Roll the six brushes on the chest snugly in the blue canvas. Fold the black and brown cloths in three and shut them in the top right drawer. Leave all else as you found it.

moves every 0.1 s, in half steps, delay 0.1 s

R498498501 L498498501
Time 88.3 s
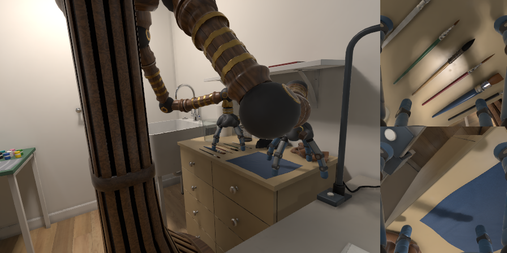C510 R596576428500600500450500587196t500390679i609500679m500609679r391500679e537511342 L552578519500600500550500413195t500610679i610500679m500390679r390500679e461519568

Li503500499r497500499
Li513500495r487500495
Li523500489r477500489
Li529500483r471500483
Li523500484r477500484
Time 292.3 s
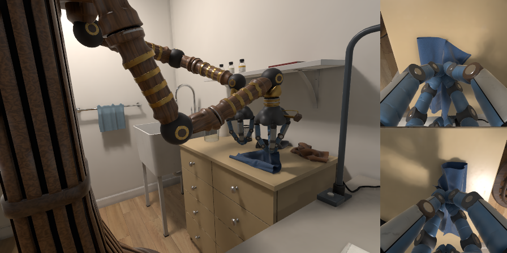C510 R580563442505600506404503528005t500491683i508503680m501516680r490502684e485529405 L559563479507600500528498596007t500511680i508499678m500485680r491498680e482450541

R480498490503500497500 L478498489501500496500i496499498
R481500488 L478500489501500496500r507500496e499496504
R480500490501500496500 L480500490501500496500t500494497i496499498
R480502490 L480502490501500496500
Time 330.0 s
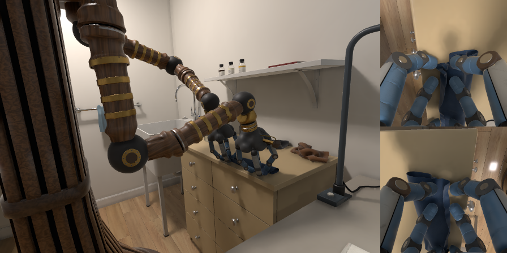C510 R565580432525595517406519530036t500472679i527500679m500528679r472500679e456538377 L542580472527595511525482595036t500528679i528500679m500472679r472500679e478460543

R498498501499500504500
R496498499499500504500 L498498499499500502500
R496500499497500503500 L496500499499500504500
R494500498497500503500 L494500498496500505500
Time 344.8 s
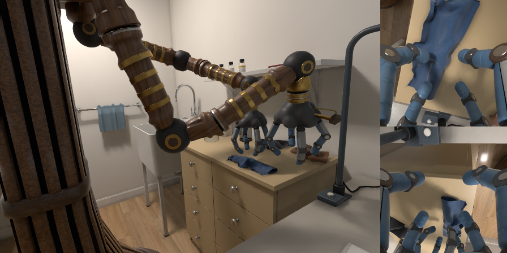C510 R588555408512597522405505530089t500446679i554500679m500554679r446500679e485531394 L565568458500600500487500599070t500545678i545500678m500456678r456500678e491457520

L492492498500476500500i501500501
L494492500500476500500
L494494498500474500500r499500500
L494494498500476500500
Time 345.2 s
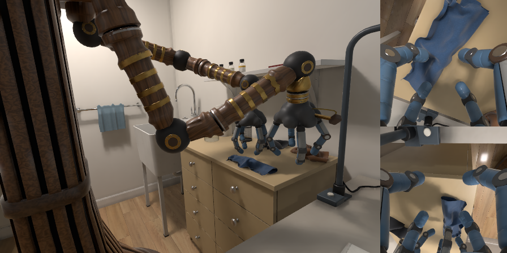C510 R587555408512597522405505530089t500446679i554500679m500554679r446500679e485531394 L564567457500600500466500594072t500546679i546500679m500455679r455500679e491457521

L494494498500478500500e501498498
L496496501500480500500
L496496499500484500500
L496498499500488500500
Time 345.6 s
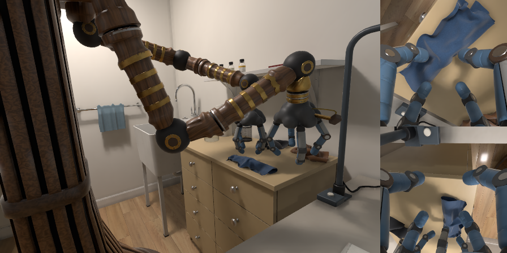C510 R587555408512597522405505530089t500446679i554500679m500554679r446500679e485532394 L564566457500600500454500589072t500546679i546500679m500455679r455500679e491457521

L496498501500490500500
L496498501
hold
hold
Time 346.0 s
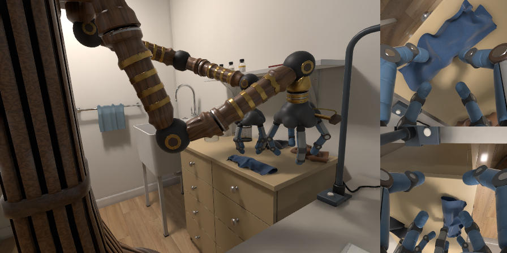C510 R587555408512597522405505530089t500446679i554500679m500554679r446500679e485531394 L563566457499600500450500587072t500546679i546500679m500455679r455500679e491457521

Li501500500m500499500r499500500
Lt500509503i514500503m500490503r485500503
Lt500525505i540500506m500471505r453500504
Lt500548503i572500495m500450502r421500491
Lt500546499i575500483m500454499r419500477
Lt500536495m500467496
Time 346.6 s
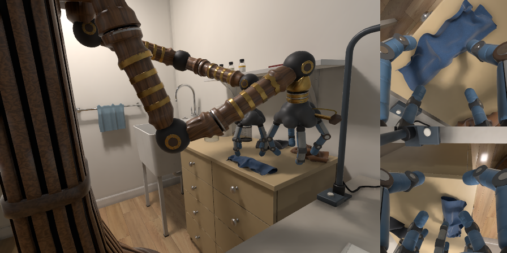C510 R588555408512597522405505530089t500446679i554500679m500554679r446500679e485531394 L563566457499600500450500587145t500583684i600500683m500418684r394500680e491457521

Lt500519495i524500486m500480495
Lt500508497i513500490r491500492
Lt500503499i512500490
Lr497500497
